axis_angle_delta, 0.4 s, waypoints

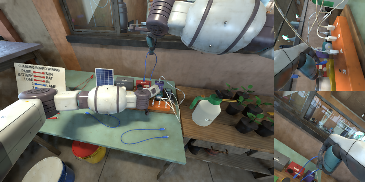R 823 9 377, 30 -1 -95, 95 0 30, 0, tips 24 48 134, 28 64 136, 9 55 80. L 811 2 88, 74 32 -59, -53 82 -23, 10, tips 22 -36 153, 24 -80 155, 9 -55 92. Base. Camera 230 11 586, 75 10 -66, 14 -99 0

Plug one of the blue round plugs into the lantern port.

right position: 0.0 0.0 0.0; thumb: 0.1 0.5 -0.2; index: 0.1 -0.4 -0.2; middle: 0.0 0.0 0.0
left position: 0.0 0.0 0.0; gripper: 1.1; thumb: 0.0 0.1 0.0; index: 0.0 -0.1 0.0; middle: 0.0 0.0 0.1
base: 0.0 0.0 0.0
